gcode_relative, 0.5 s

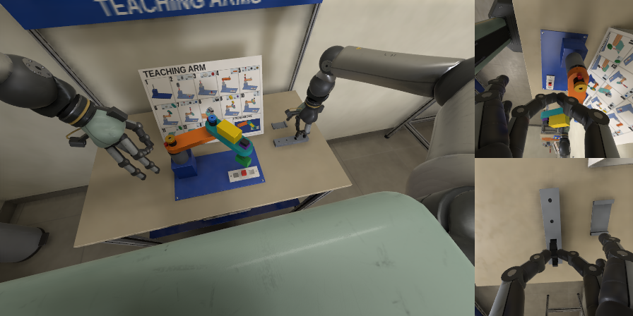R 538 -398 902, 0 0 -100, 100 -1 0, 7, tips 0 -13 145, 23 78 145, 0 12 146, -23 78 145. L 423 165 1112, 0 -41 -91, 100 1 0, 0, tips 0 12 141, 23 -78 145, 0 0 142, -23 -78 145. Base. Camera 120 -15 1491, 49 -11 -86, -22 -98 0

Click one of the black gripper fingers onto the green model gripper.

T1 G91 G1 X0.0 Y0.0 Z0.0 A0.0 B0.0 C0.0 S0.0
T2 M100 (thumb) 0.0 2.7 1.7
T2 M100 (index) 0.0 -10.7 -5.3
T2 M100 (middle) 0.0 -4.2 2.8
T2 M100 (ring) 0.0 -10.7 -4.7
